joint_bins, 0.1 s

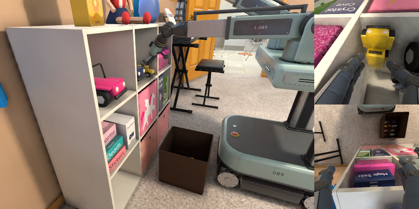R joints -3 115 213 0 -115 -87, 623 -138 897, 0 0 -100, 0 100 0, 126, tips 0 -75 146, 12 74 147, -12 74 147. L joints -2 87 148 17 -51 -100, 761 86 661, 59 -25 -77, 16 97 -20, 44, tips 0 50 145, 12 -11 156, -12 -11 156. Torso joints 365. Camera 340 1044 897, 31 -84 -44, -94 -35 0

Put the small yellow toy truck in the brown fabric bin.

128 128 128 128 128 128 255 128 128 128 128 128 128 128 128 128 128 126 130 129 130 127 89 128 128 128 128 128 128 128 128 128 128
